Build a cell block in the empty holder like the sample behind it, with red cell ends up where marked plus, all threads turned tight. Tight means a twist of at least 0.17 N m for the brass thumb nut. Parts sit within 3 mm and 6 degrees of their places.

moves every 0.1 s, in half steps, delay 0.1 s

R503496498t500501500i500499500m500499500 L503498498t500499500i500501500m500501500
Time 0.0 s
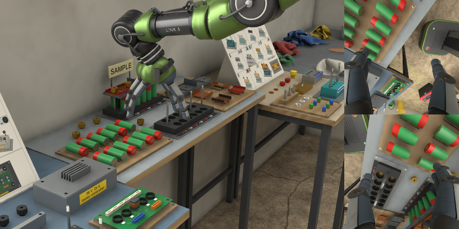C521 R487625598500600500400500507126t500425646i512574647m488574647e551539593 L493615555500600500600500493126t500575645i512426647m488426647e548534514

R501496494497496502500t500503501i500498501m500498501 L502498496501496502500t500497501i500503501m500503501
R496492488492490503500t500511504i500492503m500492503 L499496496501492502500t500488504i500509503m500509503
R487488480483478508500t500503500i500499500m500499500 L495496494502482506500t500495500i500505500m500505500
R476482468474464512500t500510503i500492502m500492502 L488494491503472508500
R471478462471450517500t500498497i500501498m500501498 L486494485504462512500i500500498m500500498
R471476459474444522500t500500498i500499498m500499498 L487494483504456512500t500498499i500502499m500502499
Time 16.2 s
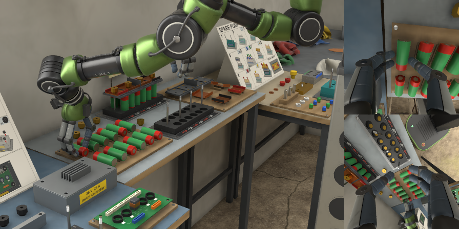C521 R507598603500600500552501415031t500475645i512523647m488523647e597566611 L440641556500600500556500583028t500522645i512477647m488477646e508554522

L503500502
Li500505500m500505500
Li500501500m500501500
Lt500497500i500503499m500503499
Lt500492498i500506498m500506498
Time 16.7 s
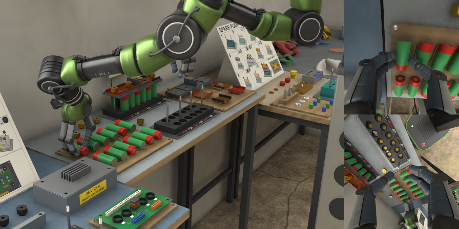C521 R507598603500600500552501415031t500475645i512523647m488523647e597566611 L440641556500600500556500583024t500522645i512482647m488482647e508554522

Lt500488496i500509496m500509496
Lm500509497
Li500510497m500510497
hold
hold
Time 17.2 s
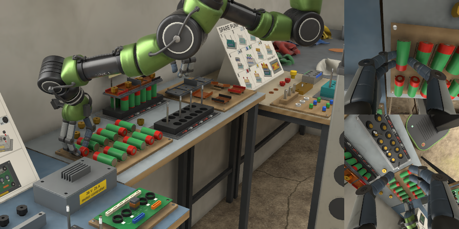C521 R507598603500600500552501415031t500475645i512523647m488523647e597566611 L440642557500600500556500583021t500520644i512483646m488483646e508554522

R497498493 L502488501
R491498487 L503474502502500501500
R484496476500502500500 L509456508507500507500
R480496468 L519444515516504512500
R479496466500504500500 L537442524530508524500
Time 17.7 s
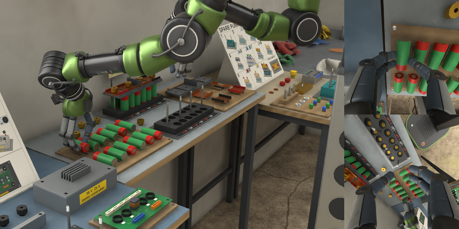C521 R505598601500600500552501414031t500475645i512523647m488523647e595566611 L440637557498600502556499583021t500520644i512483646m488483646e510555522

R483496470 L553444531542510534500
R490498482 L574448537550512541500
L586450543554514546500
R501498498 L594452546556514550500
L599454549556512550500
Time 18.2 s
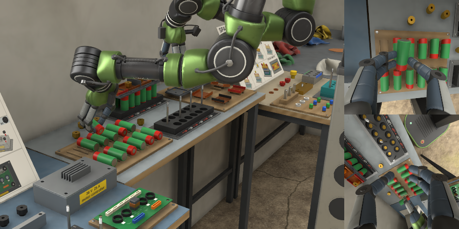C521 R502598596500600500550501414031t500475645i512523647m488523647e590566609 L450627564478593530563490577021t500520644i512483646m488483646e535564515

L600460551555510551500
L603468554553508550500
L608478557552508552500
L613486560550506553500
L620490564548506554500
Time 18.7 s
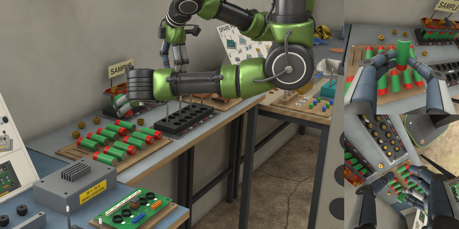C521 R502598596500600500550500414031t500475645i512523647m488523647e590566609 L473618577450557566574487567021t500520644i512483646m488483646e565565508

L625492565546506555500
L626492563544506554500
L619492559539506551500
R501508498 L595494544531506541500
R500518500 L568496531521504530500
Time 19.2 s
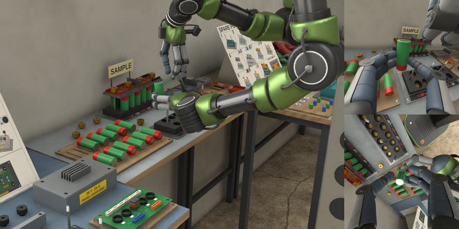C521 R502598596500600500550501414031t500475645i512523647m488523647e590566609 L497615591440512579579496561021t500520644i512483646m488483646e576562496

R502526501 L539498517
R502526501
R503522499
R503518499
hold
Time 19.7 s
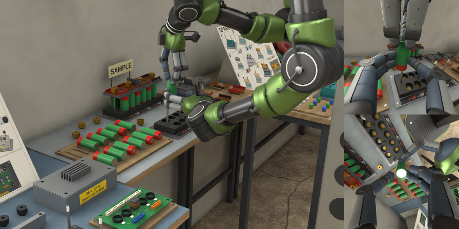C521 R502603596500600500550500414031t500475645i512523647m488523647e590566609 L504615594440501580580500560021t500520644i512483646m488483646e573562492

hold
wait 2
R502502504
Rt500504500i500496500m500496500
R502502504t500505500i500495500m500495500
Ri500495500m500495500
